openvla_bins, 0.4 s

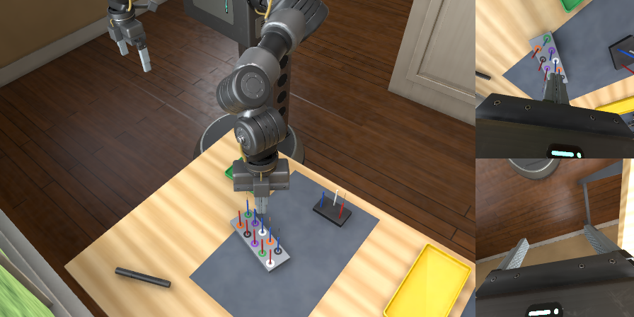R -293 -286 1110, 5 67 74, 68 52 -52, 110. L 52 105 847, 6 75 66, 100 -4 -4, 0. Camera 812, -5 -67 -74

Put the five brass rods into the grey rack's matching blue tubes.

128 128 128 128 128 128 255 129 129 128 128 128 128 8
